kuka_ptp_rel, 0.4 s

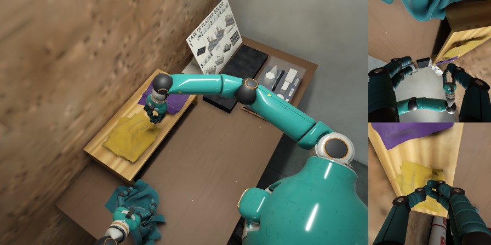R joints 98 36 -66 53 -93 81 36, 663 -109 227, 25 15 -96, -97 0 -25, 0, tips 0 -4 144, 12 3 146, -12 3 146. L joints 91 84 -90 104 -32 38 1, 498 182 225, 23 -76 -61, 95 5 30, 72, tips 0 45 145, 12 -44 146, -12 -44 146. Torso joints 478. Base. Camera 218 267 1121, 31 -41 -86, -83 -55 -4

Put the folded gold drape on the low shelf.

R: PTP_REL {A1 0.26, A2 -1.48, A3 -0.54, A4 -2.15, A5 0.21, A6 1.16, A7 -0.73}
R: GRIP(15.1)
R: SET_thumb({thumb_x 0.0, thumb_y -16.2, thumb_z 0.9})
R: SET_index({index_x 0.0, index_y 15.3, index_z 1.6})
R: SET_middle({middle_x 0.0, middle_y 15.8, middle_z 1.1})
L: GRIP(72.3)
